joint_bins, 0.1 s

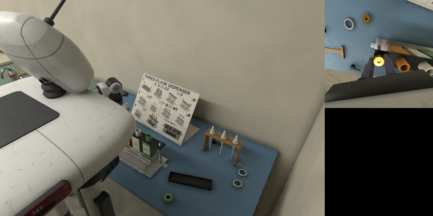R joints -99 93 80 121 82 97 134, 561 256 139, 0 1 -100, 40 -92 -1, 27. Torso joints 628. Base. Camera -49 -482 852, 67 49 -56, 59 -81 -1

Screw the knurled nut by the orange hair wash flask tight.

128 124 126 128 130 132 127 45 128 128 128 128
